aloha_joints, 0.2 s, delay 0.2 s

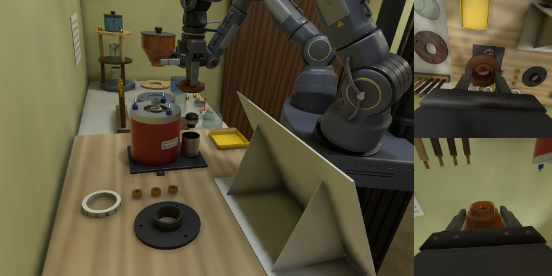R joints 18 45 -11 100 -67 -69 20, 620 -247 262, 82 57 0, -57 82 0, 79. L joints -42 48 -13 79 -8 65 56, 478 -49 249, 0 0 -100, -33 94 0, 50. Torso joints 535. Base. Camera 406 836 470, 1 -91 -42, -100 -5 7
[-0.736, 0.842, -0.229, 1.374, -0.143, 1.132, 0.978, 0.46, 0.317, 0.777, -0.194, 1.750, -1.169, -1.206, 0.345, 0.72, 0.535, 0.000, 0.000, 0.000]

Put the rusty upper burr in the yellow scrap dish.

[-0.851, 0.893, -0.185, 1.555, -0.149, 0.941, 1.158, 0.37, 0.317, 0.777, -0.193, 1.750, -1.168, -1.206, 0.344, 0.70, 0.535, 0.000, 0.000, 0.000]
